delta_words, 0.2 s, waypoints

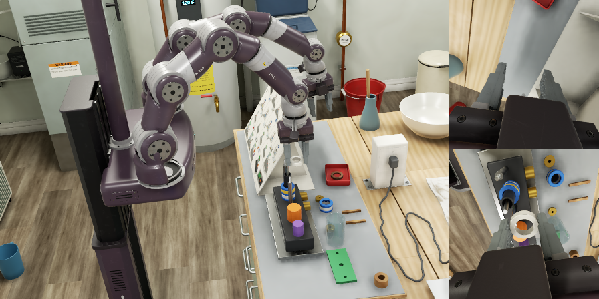R 129 908 1340, 2 100 0, 100 -2 7, 39. L 247 928 1658, 12 99 1, -96 12 -24, 51. Base. Camera 1131, -5 54 84, 100 9 0

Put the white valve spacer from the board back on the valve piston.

R left 26 down 2 away 12 tipleft 1 close 6 L right 0 tipaway 0 B500500500
